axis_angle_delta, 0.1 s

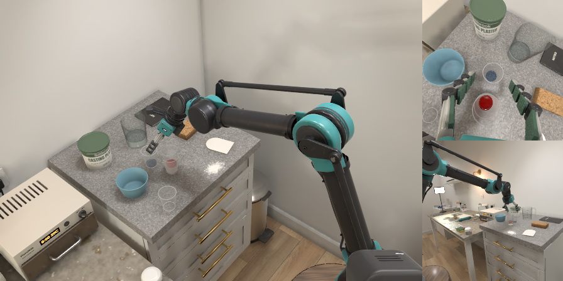R 778 535 116, 24 47 -85, 89 -46 0, 80. Camera -358 395 1093, 75 -4 -66, -8 -100 -4

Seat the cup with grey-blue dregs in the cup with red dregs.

position: 1.3 2.3 -0.9; rotation: 0.51 -0.12 0.85 1.2
